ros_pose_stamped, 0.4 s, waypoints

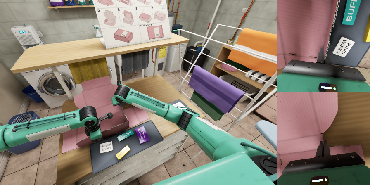R 665 -37 62, 47 7 -88, 16 -99 0, 2. L 472 115 23, 0 0 -100, -99 -15 0, 3. Base. Camera 136 -22 635, 71 -20 -67, -27 -96 0
right_pose: {position: {x: 0.6647, y: -0.0373, z: 0.0618}, orientation: {x: -0.967, y: -0.079, z: -0.242, w: 0.019}}
right_gripper: {position: 0.0022}
left_pose: {position: {x: 0.4722, y: 0.1152, z: 0.0234}, orientation: {x: -0.760, y: 0.650, z: 0.000, w: 0.001}}
left_gripper: {position: 0.0026}
base: {forward: 0.0000, left: 0.0000, turn_left: 0.000}

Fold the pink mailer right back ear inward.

right_pose: {position: {x: 0.6485, y: -0.0399, z: 0.0621}, orientation: {x: -0.923, y: -0.078, z: -0.376, w: 0.029}}
right_gripper: {position: 0.0002}
left_pose: {position: {x: 0.4721, y: 0.1154, z: 0.0235}, orientation: {x: -0.760, y: 0.650, z: 0.001, w: -0.001}}
left_gripper: {position: 0.0000}
base: {forward: 0.0001, left: 0.0000, turn_left: 0.000}
